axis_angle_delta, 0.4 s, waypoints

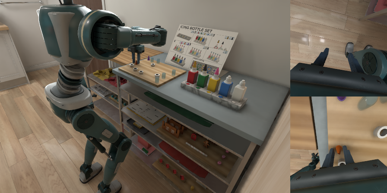R 461 54 896, 0 0 -100, 28 -96 0, 28. L 144 290 462, -1 0 -100, -1 -100 0, 61. Base. Camera -311 -790 1309, 61 59 -53, 70 -71 1

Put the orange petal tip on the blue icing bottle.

right position: 0.0 -0.1 -0.1; gripper: 1.2
left position: 0.0 0.0 0.0
